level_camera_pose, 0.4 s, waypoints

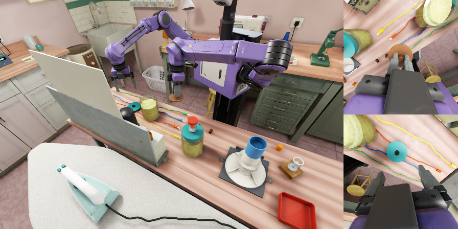R -314 504 788, 0 100 0, -99 0 -16, 94. L -14 454 624, -8 100 -2, -22 0 97, 17. Camera 1508, -5 69 72, 100 8 0
R422626447500600500401500484094 L497614406492600498478500597017

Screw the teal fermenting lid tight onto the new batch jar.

R422626444500600500402500482094 L498613405492600498476500597012
